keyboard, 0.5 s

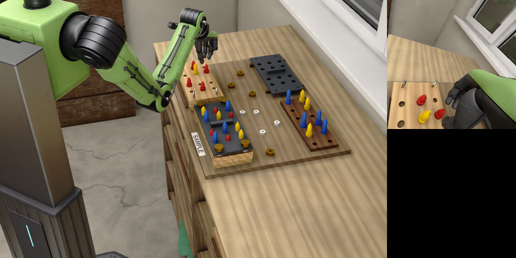R 6 932 1652, 0 100 0, 45 0 89, 22, tips 15 28 124, 24 65 125, 6 65 125, -10 40 66. Base. Camera 1060, -2 60 80, 100 4 0

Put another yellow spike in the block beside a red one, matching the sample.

> d72 f3 s76 e19
